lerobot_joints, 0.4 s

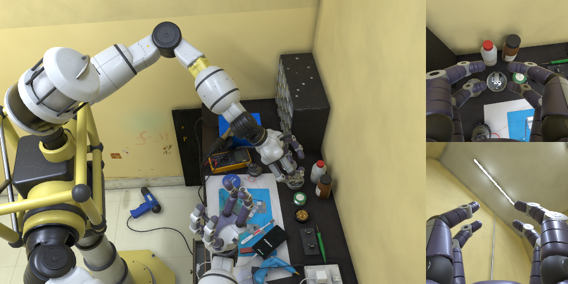R joints 59 49 -86 115 63 99 -35, 540 -300 500, 0 0 100, -85 -53 0, 90, tips 29 -58 235, 29 58 234, -29 58 235, -29 -58 234. L joints 108 17 -124 90 -120 40 -13, 941 38 125, 65 -23 -72, -33 -94 0, 52, tips 30 37 214, 29 -40 218, -29 -40 218, -29 40 218. Torso joints 581. Camera 437 -926 1488, 10 66 -75, 98 -21 -6
{"right_j1.pos": 58.7, "right_j2.pos": 49.0, "right_j3.pos": -85.7, "right_j4.pos": 115.0, "right_j5.pos": 63.0, "right_j6.pos": 98.6, "right_j7.pos": -35.0, "right_grip.pos": 45, "right_thumb_x.pos": 29.3, "right_thumb_y.pos": -57.8, "right_thumb_z.pos": 234.5, "right_index_x.pos": 29.5, "right_index_y.pos": 57.6, "right_index_z.pos": 234.4, "right_middle_x.pos": -29.5, "right_middle_y.pos": 57.5, "right_middle_z.pos": 234.5, "right_ring_x.pos": -29.5, "right_ring_y.pos": -57.5, "right_ring_z.pos": 234.5, "left_j1.pos": 108.0, "left_j2.pos": 17.2, "left_j3.pos": -123.9, "left_j4.pos": 90.3, "left_j5.pos": -119.9, "left_j6.pos": 39.5, "left_j7.pos": -13.4, "left_grip.pos": 26, "left_thumb_x.pos": 29.7, "left_thumb_y.pos": 37.1, "left_thumb_z.pos": 214.1, "left_index_x.pos": 29.5, "left_index_y.pos": -40.0, "left_index_z.pos": 218.1, "left_middle_x.pos": -29.5, "left_middle_y.pos": -40.2, "left_middle_z.pos": 218.3, "left_ring_x.pos": -29.5, "left_ring_y.pos": 40.4, "left_ring_z.pos": 218.1, "t1.pos": 580.8}

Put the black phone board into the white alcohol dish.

{"right_j1.pos": 58.6, "right_j2.pos": 48.9, "right_j3.pos": -85.6, "right_j4.pos": 115.0, "right_j5.pos": 63.1, "right_j6.pos": 98.6, "right_j7.pos": -35.1, "right_grip.pos": 45, "right_thumb_x.pos": 29.3, "right_thumb_y.pos": -57.3, "right_thumb_z.pos": 234.6, "right_index_x.pos": 29.5, "right_index_y.pos": 57.3, "right_index_z.pos": 234.5, "right_middle_x.pos": -29.5, "right_middle_y.pos": 57.5, "right_middle_z.pos": 234.4, "right_ring_x.pos": -29.5, "right_ring_y.pos": -57.4, "right_ring_z.pos": 234.5, "left_j1.pos": 113.7, "left_j2.pos": 21.1, "left_j3.pos": -123.3, "left_j4.pos": 98.9, "left_j5.pos": -117.7, "left_j6.pos": 42.7, "left_j7.pos": -12.5, "left_grip.pos": 37, "left_thumb_x.pos": 29.6, "left_thumb_y.pos": 50.8, "left_thumb_z.pos": 235.0, "left_index_x.pos": 29.5, "left_index_y.pos": -50.3, "left_index_z.pos": 234.3, "left_middle_x.pos": -29.5, "left_middle_y.pos": -50.0, "left_middle_z.pos": 234.5, "left_ring_x.pos": -29.5, "left_ring_y.pos": 50.2, "left_ring_z.pos": 234.3, "t1.pos": 580.5}
